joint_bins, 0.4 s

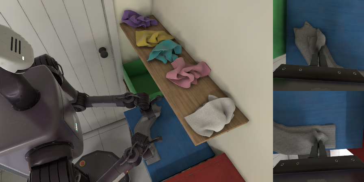R joints -11 8 -19 110 -20 -88 40, 393 -112 825, 17 0 -99, 0 -100 0, 4. L joints 8 4 -23 91 -5 -83 28, 509 90 826, 24 0 -97, 0 -100 0, 4. Torso joints 805. Base. Camera 261 -399 1800, 19 58 -79, 93 -37 -5

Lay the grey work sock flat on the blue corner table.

131 123 131 128 127 123 124 0 130 126 134 129 125 125 124 0 128 128 128 128
